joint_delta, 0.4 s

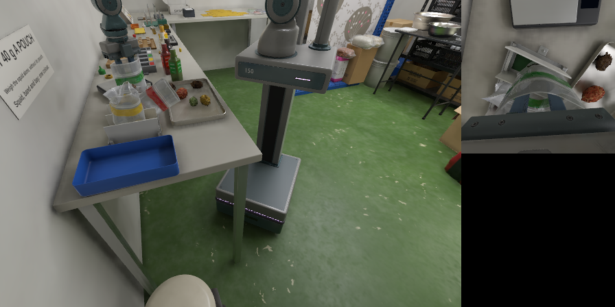R joints 76 50 34 93 -35 48 -103, 390 -450 941, 0 0 -100, -96 27 0, 30. Torso joints 602. Base. Camera 938 191 1236, -69 -30 -66, -40 92 0

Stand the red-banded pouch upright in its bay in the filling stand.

R520430533499547566480500 B500500500
